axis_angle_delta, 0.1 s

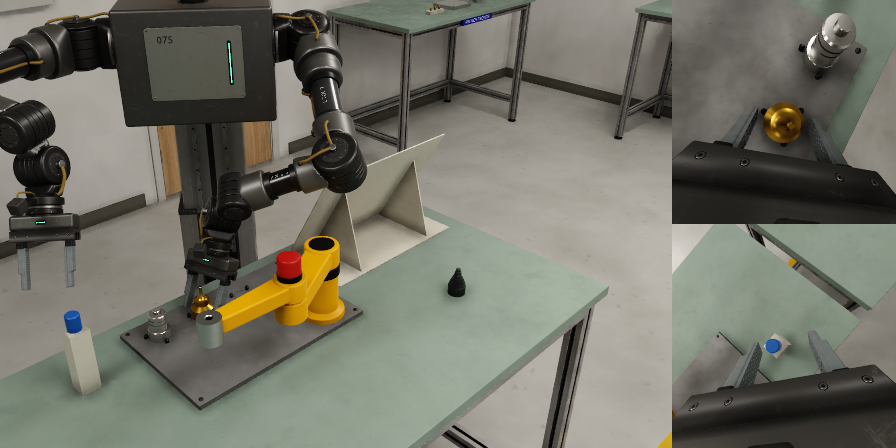R 618 -259 1123, 51 0 -86, 0 -100 0, 65. L 428 -12 914, 38 -27 -88, -58 -81 0, 70. Base. Camera 1728 135 1824, -87 10 -48, 12 99 0

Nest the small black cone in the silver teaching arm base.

right position: 0.0 0.0 0.0
left position: 0.0 0.0 0.3
base: 0.0 0.0 0.0
